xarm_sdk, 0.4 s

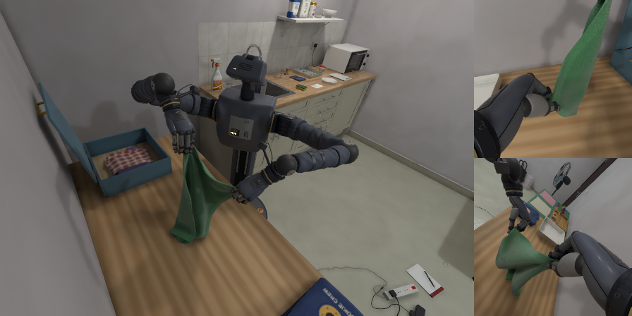R 556 -81 1228, 11 8 -99, 58 81 13, 0, tips 14 44 124, 22 52 126, 2 50 125, -13 47 121, -27 49 110. L 534 96 1063, -22 -49 -84, -88 48 -5, 0, tips 15 -41 126, 22 -55 127, 4 -49 126, -13 -47 122, -28 -49 110. Base. Camera 1109 212 1690, -77 -17 -62, -28 96 9
right.set_servo_cartesian([556.0, -81.2, 1228.0, 172.5, 2.5, 144.1])
right.set_gripper_position(0)
right.move_thumb(13.8, 43.7, 124.0)
right.move_index(21.9, 52.3, 126.3)
right.move_middle(2.5, 49.9, 124.9)
right.move_ring(-12.9, 47.0, 121.1)
right.move_little(-27.1, 49.4, 109.6)
left.set_servo_cartesian([534.1, 95.8, 1062.9, -176.4, -32.2, -120.5])
left.set_gripper_position(0)
left.move_thumb(15.3, -41.5, 125.7)
left.move_index(21.7, -54.7, 126.9)
left.move_middle(4.3, -48.9, 125.6)
left.move_ring(-12.7, -47.4, 121.6)
left.move_little(-27.6, -48.8, 109.6)
base.move(0.0, 0.0, 0.0)

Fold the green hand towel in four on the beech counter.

right.set_servo_cartesian([568.0, -89.3, 1239.8, 171.5, 0.9, 136.3])
right.set_gripper_position(4)
right.move_thumb(21.1, 84.8, 97.7)
right.move_index(18.2, 25.3, 112.0)
right.move_middle(4.8, 38.6, 117.9)
right.move_ring(-12.9, 47.7, 121.1)
right.move_little(-27.1, 50.1, 109.6)
left.set_servo_cartesian([547.2, 110.4, 1099.9, -175.5, -27.0, -119.1])
left.move_thumb(21.3, -89.9, 97.0)
left.move_index(18.1, -23.8, 111.5)
left.move_middle(5.1, -36.3, 118.3)
left.move_ring(-12.7, -47.6, 121.6)
left.move_little(-27.5, -49.1, 109.6)
